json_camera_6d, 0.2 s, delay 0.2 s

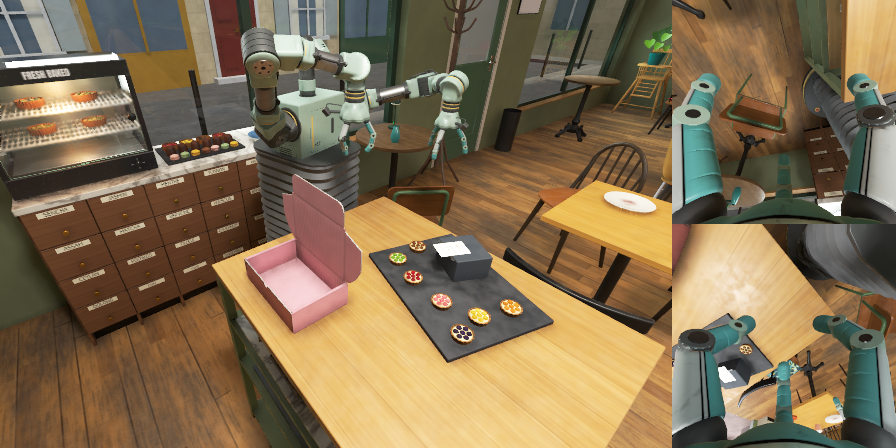R 58 -252 1129, 0 84 54, 62 -43 66, 74, tips 0 -44 147, 39 23 147, -39 22 147. L 417 -288 1329, 0 84 54, -62 43 -66, 142, tips 0 82 147, 71 -41 147, -71 -41 147. Base. Camera 687, 0 -84 -54
{"right": {"position": [0.058, -0.252, 1.129], "rotation": [-0.788, -0.331, 0.520, 0.616, -0.428, 0.661], "gripper": 0.074, "thumb": [0.000, -0.044, 0.147], "index": [0.039, 0.023, 0.147], "middle": [-0.039, 0.022, 0.147]}, "left": {"position": [0.417, -0.288, 1.329], "rotation": [0.788, 0.330, -0.519, -0.615, 0.427, -0.662], "gripper": 0.142, "thumb": [0.000, 0.082, 0.147], "index": [0.071, -0.041, 0.147], "middle": [-0.071, -0.041, 0.147]}, "base": [0.000, 0.000, 0.000]}

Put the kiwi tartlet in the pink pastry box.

{"right": {"position": [0.069, -0.234, 1.115], "rotation": [-0.793, -0.329, 0.513, 0.609, -0.430, 0.667], "gripper": 0.074, "thumb": [0.000, -0.044, 0.146], "index": [0.039, 0.023, 0.147], "middle": [-0.039, 0.022, 0.147]}, "left": {"position": [0.417, -0.288, 1.329], "rotation": [0.788, 0.331, -0.519, -0.615, 0.428, -0.662], "gripper": 0.142, "thumb": [0.000, 0.082, 0.147], "index": [0.071, -0.041, 0.147], "middle": [-0.071, -0.041, 0.147]}, "base": [0.000, 0.000, 0.000]}
